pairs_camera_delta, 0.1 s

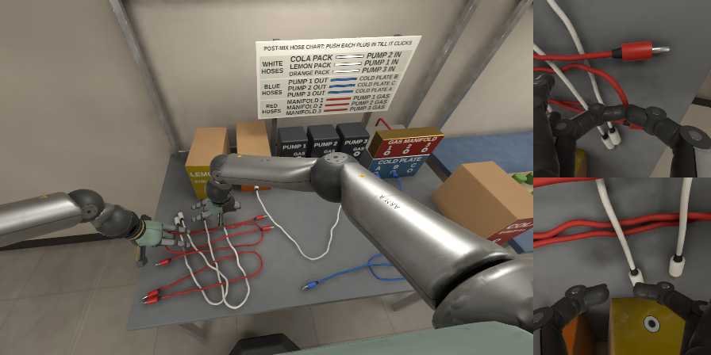R -168 127 822, -14 41 90, -98 9 -20, 23, tips 0 -22 129, 23 102 130, 0 19 130, -23 102 130. L -342 223 738, 17 50 85, -97 22 6, 0, tips 0 12 131, 23 -78 145, 0 -3 133, -23 -78 145. Base. Camera 741, 0 -67 -75

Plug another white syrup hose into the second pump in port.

R: position x=-1 y=+1 z=+1 rotation rx=+0.0 ry=-0.3 rz=-0.4 grip=-2 thumb thumb_x=+0 thumb_y=+2 thumb_z=+0 index index_x=+0 index_y=+0 index_z=+0 middle middle_x=+0 middle_y=-3 middle_z=+0 ring ring_x=+0 ring_y=+1 ring_z=-1 | L: position x=+0 y=+0 z=+0 rotation rx=+0.0 ry=+0.0 rz=+0.1 thumb thumb_x=+0 thumb_y=-24 thumb_z=-20 index index_x=+0 index_y=+0 index_z=+0 middle middle_x=+0 middle_y=+32 middle_z=-33 ring ring_x=+0 ring_y=-1 ring_z=+0 | base forward=+0 left=+0 turn_left=+0.0
